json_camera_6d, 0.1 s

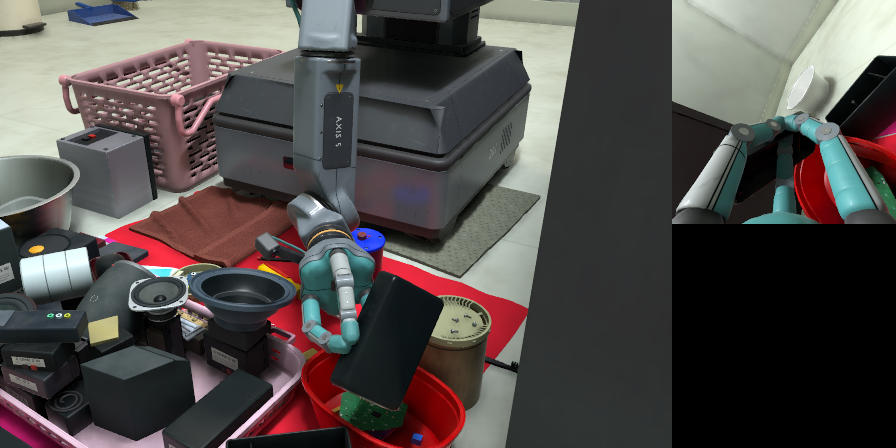R 14 114 644, 13 50 -86, 1 86 50, 0, tips 0 -4 146, 6 4 146, -8 7 147. Camera 562, 0 -88 -47
{"arm": {"position": [0.014, 0.114, 0.644], "rotation": [-0.992, 0.075, -0.102, 0.014, 0.864, 0.503], "gripper": 0.000, "thumb": [0.000, -0.004, 0.146], "index": [0.006, 0.004, 0.146], "middle": [-0.008, 0.007, 0.147]}}

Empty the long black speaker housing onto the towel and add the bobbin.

{"arm": {"position": [0.020, 0.107, 0.635], "rotation": [-0.960, 0.035, -0.276, -0.148, 0.776, 0.613], "gripper": 0.022, "thumb": [0.000, 0.017, 0.133], "index": [-0.018, -0.010, 0.126], "middle": [0.017, -0.011, 0.126]}}
